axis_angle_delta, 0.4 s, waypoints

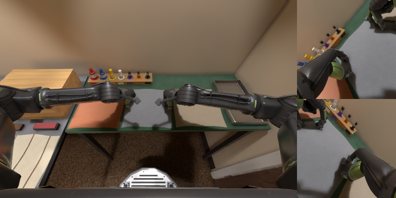R 469 -100 15, 0 0 -100, 97 25 0, 26, tips 15 25 124, 24 49 125, 6 81 125, -10 40 66, -22 39 59. L 476 100 15, -1 0 -100, -95 30 1, 34, tips 15 -32 124, 24 -80 126, 6 -83 125, -10 -40 66, -21 -39 60. Base. Head 0 52. Camera 97 0 544, 62 0 -79, 0 -100 0

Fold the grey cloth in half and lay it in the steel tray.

right position: -0.1 0.0 -0.3; rotation: -0.49 0.87 0.05 0.3; gripper: 0.0; thumb: 0.2 2.4 -0.7; index: -0.3 -1.1 -0.5; middle: 0.0 -1.3 -0.3; ring: 0.0 0.0 -0.4; little: 0.1 0.0 -0.3
left position: -0.2 0.1 -0.4; rotation: 0.40 0.92 0.01 0.8; gripper: 2.9; thumb: 0.0 -0.5 0.0; index: 0.0 0.1 0.0; middle: 0.0 0.1 0.0; little: 0.0 0.0 0.0
base: 0.0 0.0 0.0
head: -0.1 -0.1
